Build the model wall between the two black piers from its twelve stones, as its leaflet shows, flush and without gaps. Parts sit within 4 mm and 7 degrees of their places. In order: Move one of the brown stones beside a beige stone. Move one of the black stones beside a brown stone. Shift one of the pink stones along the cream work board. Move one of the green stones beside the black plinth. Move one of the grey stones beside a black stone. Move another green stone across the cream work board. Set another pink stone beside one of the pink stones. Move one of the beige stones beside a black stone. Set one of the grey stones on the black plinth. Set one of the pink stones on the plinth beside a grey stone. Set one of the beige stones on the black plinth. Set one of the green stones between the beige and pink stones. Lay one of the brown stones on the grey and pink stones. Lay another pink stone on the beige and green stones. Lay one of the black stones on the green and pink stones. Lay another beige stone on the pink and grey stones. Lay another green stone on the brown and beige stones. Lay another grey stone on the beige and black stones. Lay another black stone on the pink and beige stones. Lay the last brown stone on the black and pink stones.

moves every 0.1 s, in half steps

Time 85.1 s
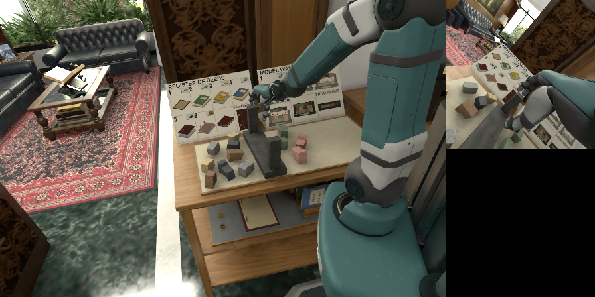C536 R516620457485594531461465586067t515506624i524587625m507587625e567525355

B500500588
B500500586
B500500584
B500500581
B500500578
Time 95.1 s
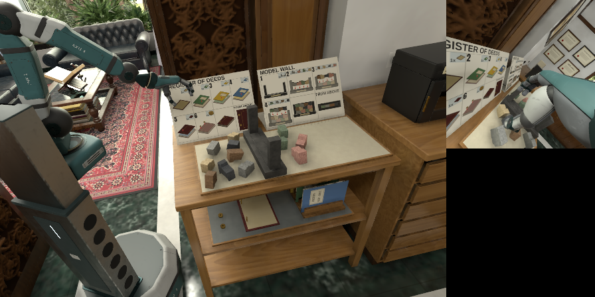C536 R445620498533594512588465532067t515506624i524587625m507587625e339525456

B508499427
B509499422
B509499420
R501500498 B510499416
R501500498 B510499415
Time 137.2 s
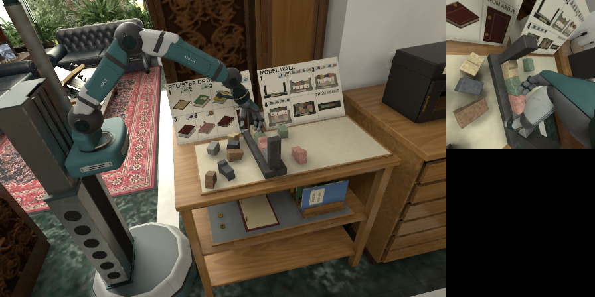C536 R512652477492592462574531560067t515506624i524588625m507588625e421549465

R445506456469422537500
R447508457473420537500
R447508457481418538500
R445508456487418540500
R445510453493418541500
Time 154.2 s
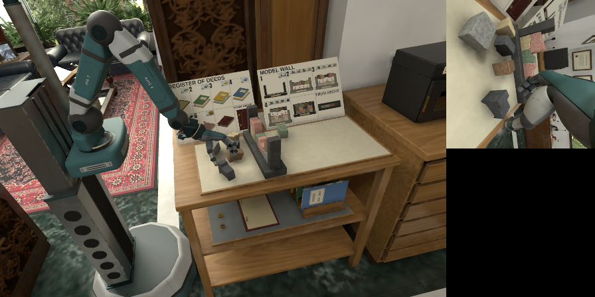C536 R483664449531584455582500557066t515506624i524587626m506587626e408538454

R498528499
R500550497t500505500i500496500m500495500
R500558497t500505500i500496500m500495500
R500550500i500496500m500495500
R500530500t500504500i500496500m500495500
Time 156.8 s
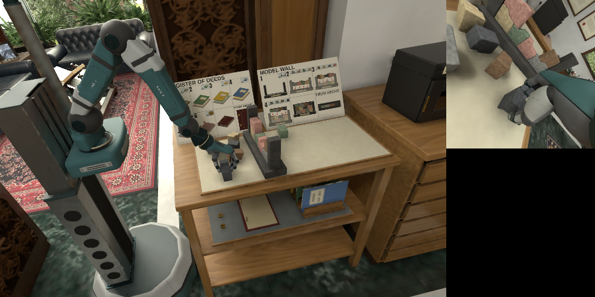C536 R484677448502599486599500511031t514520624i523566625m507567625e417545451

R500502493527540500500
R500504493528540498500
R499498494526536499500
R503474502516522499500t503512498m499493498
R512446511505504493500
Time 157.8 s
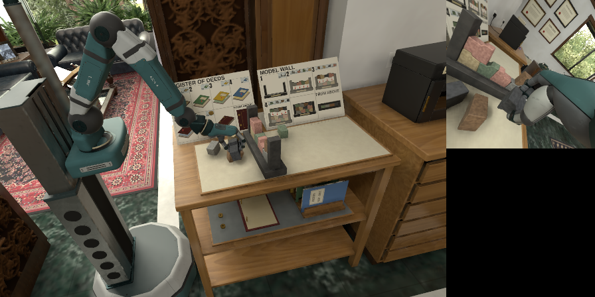C536 R497657458534594502594466496031t516520624i523566625m506566626e410540455

R587452574489476519500
R593462576488478545500t499512498
R589478575487480552500
R581496570491482540500
R569508561495486521500
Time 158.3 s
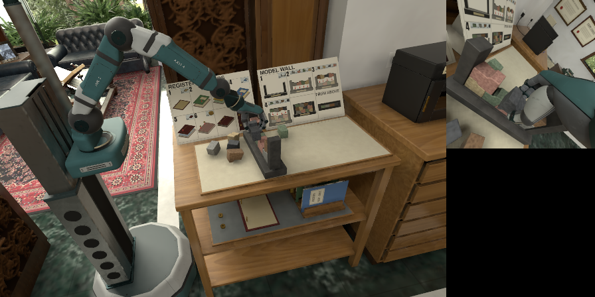C536 R518650477504600496599497517031t516520624i523566625m506566626e418546462

R541510539498492506500
R514508518
hold
R500500500
hold
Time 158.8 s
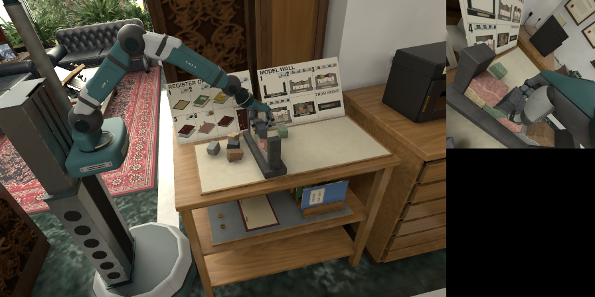C536 R524652482501600495598500520031t516520624i523566625m506566626e423551464

hold
R500508503
R502516504500498500500
R501520506
R499516504
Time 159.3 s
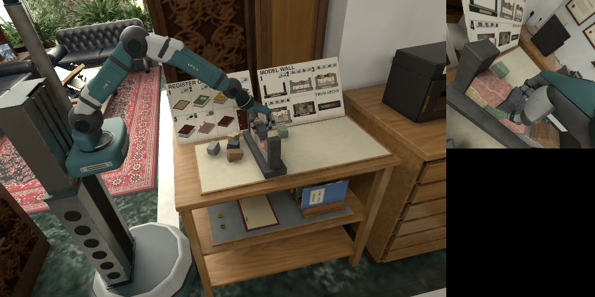C536 R524656482501600495598500521031t516520624i523566625m506566626e424552465

R499512502
R500510500
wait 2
Rt499512498i500496499
hold
Rt499509499i500497500m500495498
Rt500503500i500499500m500498500
R500498500t500499500i500501500m500501500
R500496500t500497500i500503500m500503500
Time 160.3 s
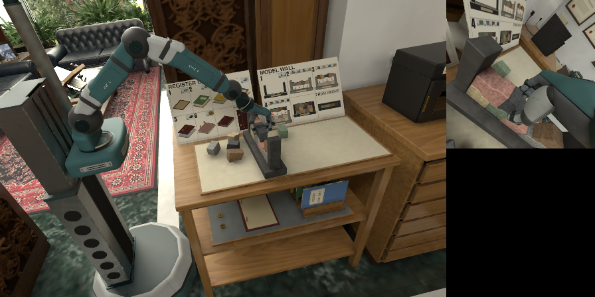C536 R524657483501600495598500521033t515519625i524567625m506567626e425553465

R498488499t500495500i500505500m500505500
R496462502502502501500t500484499i500518500m500520499
R487440508506506499500t500486500i500519500m500520500
R454436526517516497500t500492499m500514499
R422450545528526495500t500499500
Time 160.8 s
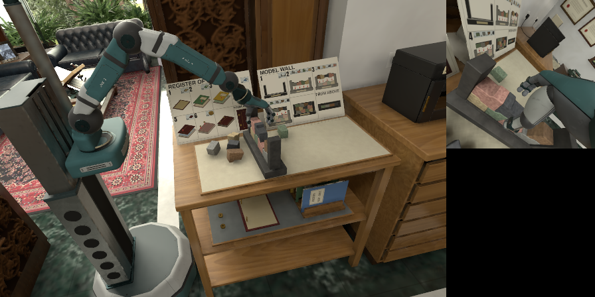C536 R520647485502600501599498516068t515504624i524587626m506588626e419547465

R402474555540536496500i500502500
R399502556546540498500
R407540552549540500500
R419568545549538500500
R448586529539532501500
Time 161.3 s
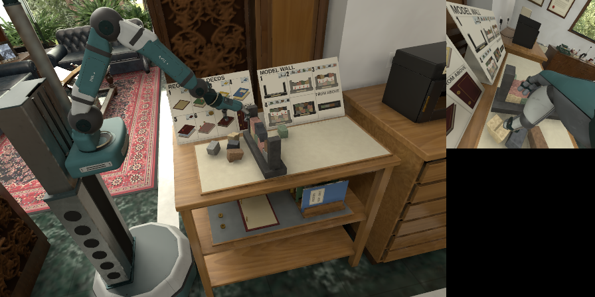C536 R497651499511592537598496480069t515505624i524589626m506589625e406538467

R474588513529524501500
R492562504516514502500
R496532502
hold
R500502500
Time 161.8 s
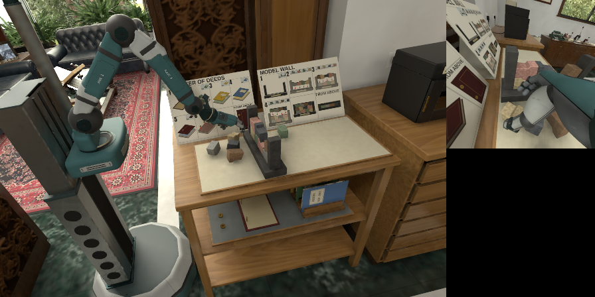C536 R493664501516586548595500469069t515505624i524589626m506589625e414544470

R503500500500500500500
hold
R498504499t500505500i500496500m500495500
R500526500
R500550500i500496500m500495500
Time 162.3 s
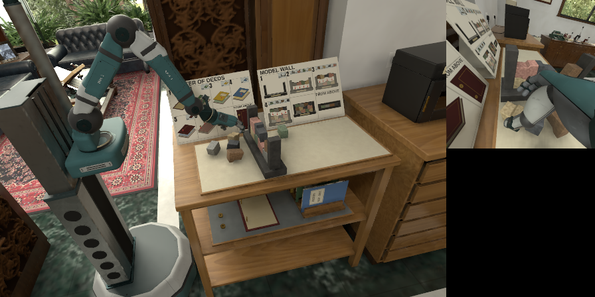C536 R493666501516586548595500469063t515508624i524586626m506585625e416545470

R502558501t500504500i500496500m500495500
R500550500t500504500i500496500m500495500
R501528498t500504500i500496500m500495500
R501510498t500504500i500495500m500495500
Rt500504500i500495500m500495500
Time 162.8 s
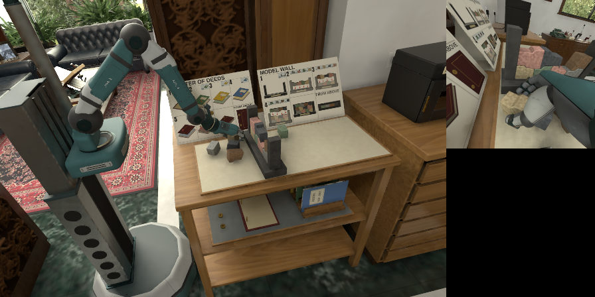C536 R494676501516586548595500469050t515513624i524580626m506578625e422552472

R498500499t500504500i500495500m500495500
Rt500504500i500494500m500495500
Rt500504500i500494500m500495500
Rt500504500i500494500m500495500
Rt500504500i500494500m500495500
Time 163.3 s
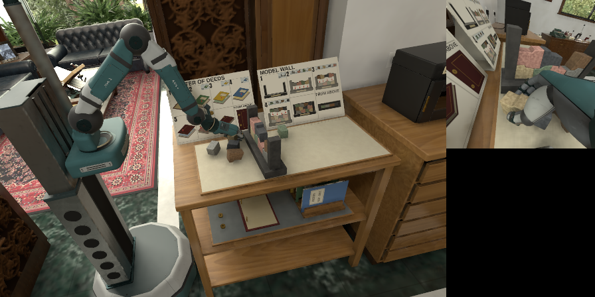C536 R493676501516586548595500469036t516519625i524571626m506570625e422552472

Rt500505500i500497500m501495500
Rt499500500i500499500m501495500
Rt500504499i500496499m500499499
Rt500508498i499494498m499498498
Rt501513498i499493499m499496498
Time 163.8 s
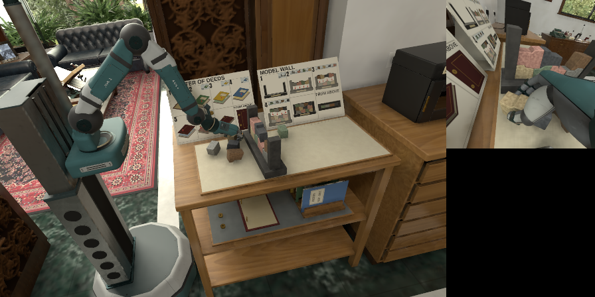C536 R493676501516586548595500469033t515520624i524568626m506567625e422552472

Ri499494499
R500496500
R500476500
R500452500
R501432496
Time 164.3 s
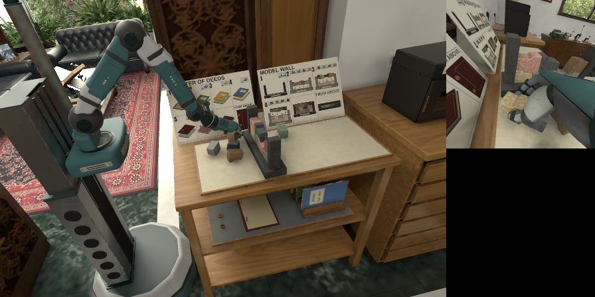C536 R493670501516586548595500469032t515521625i524569626m506567625e419549471

R499420487500502500500
R502416462500508500500
R500422434500514500500
R502446404500520500500
R503474382500524500500
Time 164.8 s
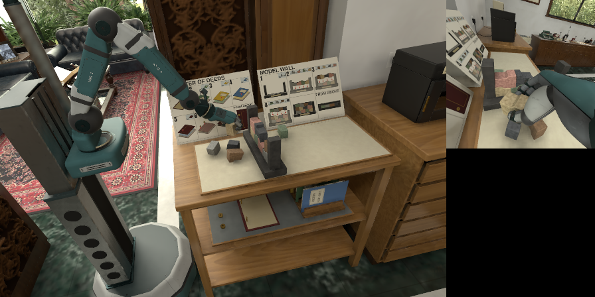C536 R494652486521586546591500458032t515521625i524569626m506567625e406537463

R504498370500528500500
R503516367500528500500
R503542379499526502500
R503570396499522502500
R502586428498514499500
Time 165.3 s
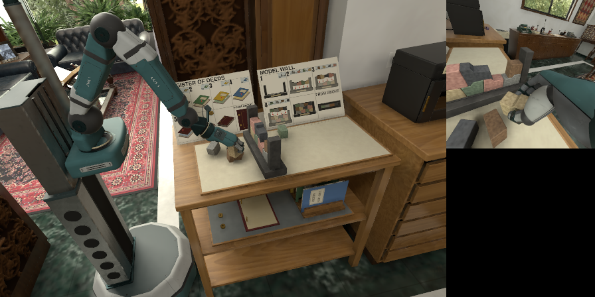C536 R495662457530586541580501440032t515521624i524569626m506567625e411540453

R502588460498508499500
R500570483
R500550493497500500500t503511498
R500524497488488506500
R503508500480476515500
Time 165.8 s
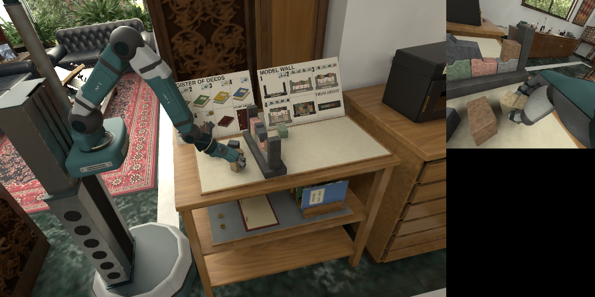C536 R496676454526589537582499443032t516521625i524569626m506567625e422550451

R503500502473470517500
R504500505474468516500
R504500505474466513500
R504500505474464513500
R504502505473464510500
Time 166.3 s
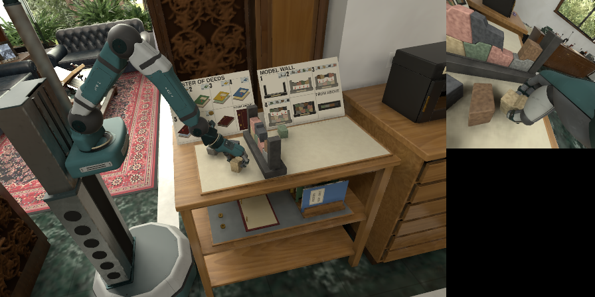C536 R496676454506598519595500469032t517521625i524569626m506567625e421548452

R504502505475464507500t499511498
R501502506475464504500
R501502506475464504500
R500502507474464501500
R500502507476464500500
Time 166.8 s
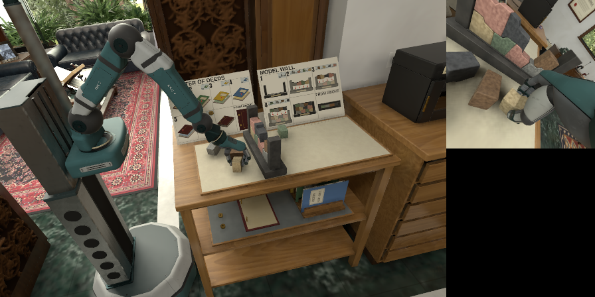C536 R496676454500600499600500498031t516521624i524569626m506567625e421548453

R498502506474464499500
R498504506473462496500
R498504506475464494500
R497504505475464494500
R497504505474466491500
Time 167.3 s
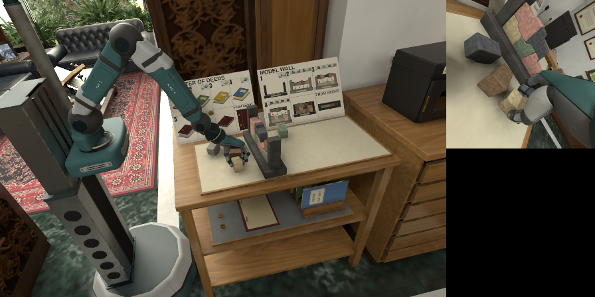C536 R496676455509596474594500534031t516521624i524569626m506567625e421548455

R497500505475468490500
R498478503485480494500
R505448503497496498500
R519416511510510503500
R534400522520520507500t499510498
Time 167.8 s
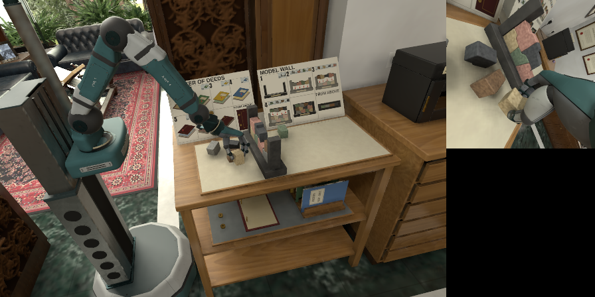C536 R498664457514595471592499540032t516521624i524569626m506567625e415543456

R554398531524524507500
R569408537523524509500
R587430537517516507500
R598452531510510503500
R597482520
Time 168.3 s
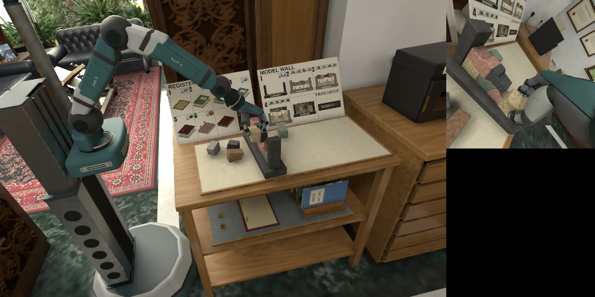C536 R518646466504599485597500526032t515521624i524568626m506567625e415543458

R581504511503502500500
R548512505
R518510503
R502504501
hold
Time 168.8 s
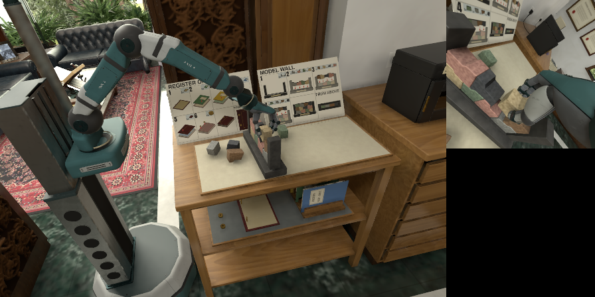C536 R527649467504599485597500525032t515521624i524568626m506567625e423550459

hold
hold
R498512499497496498500
R498526499497494498500
R500532500
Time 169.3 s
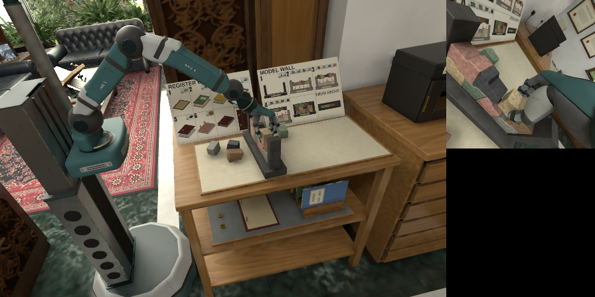C536 R527652466506599484596499528032t515521624i524568626m506567625e424551459

R500526500
R498522499
R500518497500500500500
R501514498
R500510500
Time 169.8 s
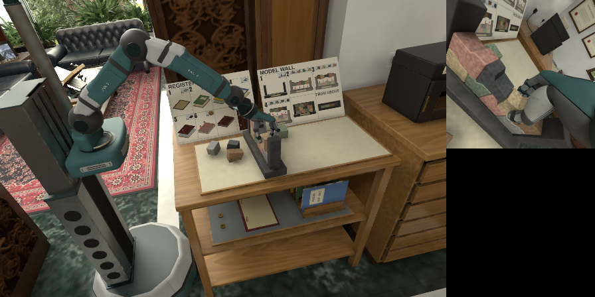C536 R527657466506598484596499528032t515521624i524568626m506567625e426554459

R498504499
Rt501511498
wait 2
Rt501505499i500497499m500498499
Rt500499500i500499500m500499500
R500498500t500498500i500502500m500502500
R500488500t500496500i500504500m500504500
R500460500t500490500i500513500m500512500
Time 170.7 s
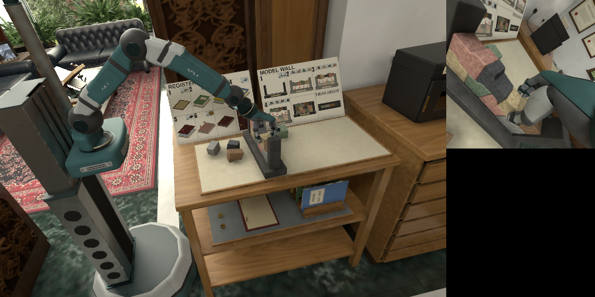C536 R527656466506598484596499528038t515518624i524572626m506571625e426553459

R504432508500498500500t500485500i500518500m500518500
R521420537500494500500t500490500i500514499
R539430569501490498500i500506499
R549466589506494487500
R552502593515500472500
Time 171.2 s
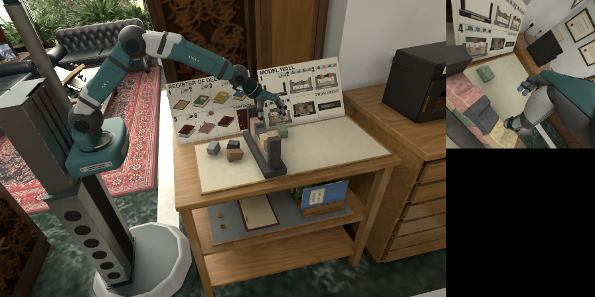C536 R534642478510598486595495532066t515506624i524587625m506587625e424552463

R541528583525504451500
R533540570531508443500
R535552569535512468500
R544562573534514504500
R547562568522512538500
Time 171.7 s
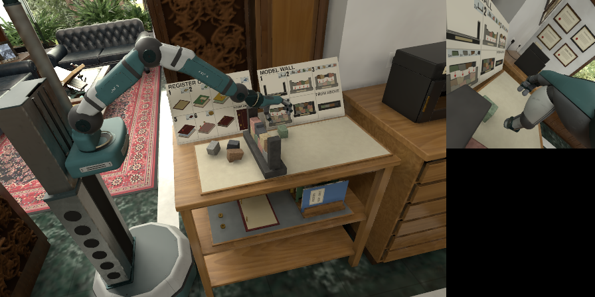C536 R547654500531595510593468517066t515506624i524587625m506588625e431562470

R544554556509512556500
R535554547506510551500
R530564544503510537500
R519550528503506520500
R506526512
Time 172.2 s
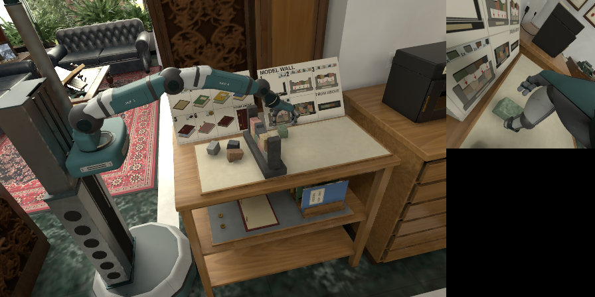C536 R553668510498599512600501509066t515506624i524587625m506588625e443591476

hold
hold
hold
hold
R500518497t500506500i500494500m500495500
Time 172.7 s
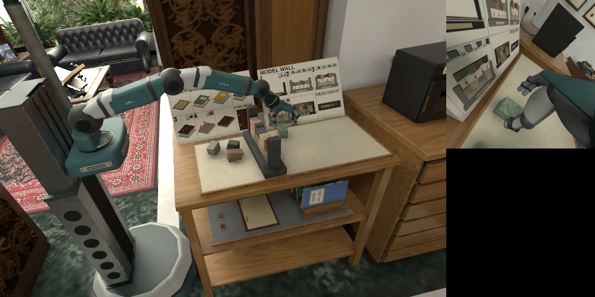C536 R553668511499599512600500509066t515506624i524587625m506587625e443592476

R500536497
R500544497t500505500i500494500m500495500
R500534500t500504500i500495500m500495500
R500520500t500504500i500495500m500495500
Rt500504500i500495500m500495500
